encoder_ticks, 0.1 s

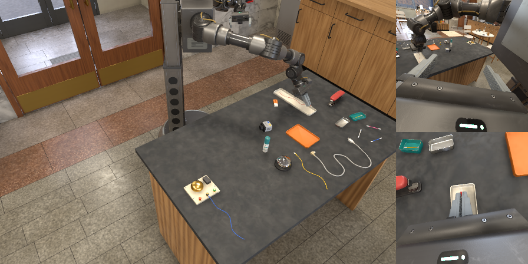R joints 89 28 -123 71 -60 -32 3, 690 -422 51, 45 -48 -75, -73 -68 0, 3. L joints 37 52 -38 143 -38 12 -110, 323 71 302, -7 -99 -13, -99 8 -9, 110. Torso joints 742. Base. Camera 45 -1819 1187, 0 72 -70, 100 0 0
3056,2369,651,2852,1369,1687,2078,3,2471,2637,1619,3681,1616,2181,800,110,742,0,0,2048

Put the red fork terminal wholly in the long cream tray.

3020,2368,674,2775,1411,1759,2001,0,2468,2638,1618,3679,1617,2182,797,110,743,0,0,2048
